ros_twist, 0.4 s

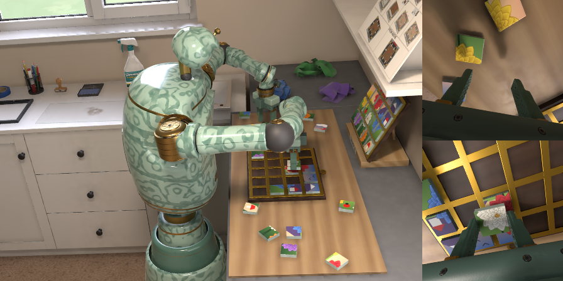R 431 17 71, 0 -1 -100, 0 100 -1, 46. L 325 331 67, 0 -2 -100, 72 -70 1, 64. Base. Camera 433 -1594 1099, -15 85 -50, 99 13 -8

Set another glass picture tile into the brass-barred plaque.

right_twist: {linear: {x: 0.002, y: 0.000, z: -0.001}, angular: {x: 0.00, y: 0.00, z: 0.00}}
right_gripper: {position: 0.044}
left_twist: {linear: {x: 0.002, y: 0.000, z: -0.001}, angular: {x: 0.00, y: 0.00, z: 0.00}}
left_gripper: {position: 0.064}
cmd_vel: {linear: {x: -0.028, y: -0.012}, angular: {z: 0.038}}
